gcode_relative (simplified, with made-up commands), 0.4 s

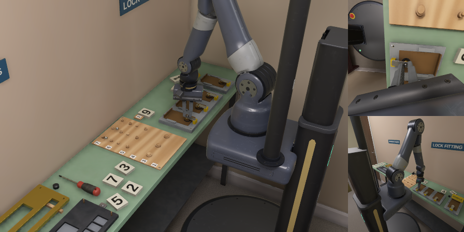R 331 -47 44, -1 0 -100, 94 34 -1, 12. Base. Camera -260 1253 1008, 37 -74 -57, -89 -46 2

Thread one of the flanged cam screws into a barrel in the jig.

G91 G1 X-0.1 Y-0.5 Z-1.2 A0.2 B-0.2 C36.8 S12.1
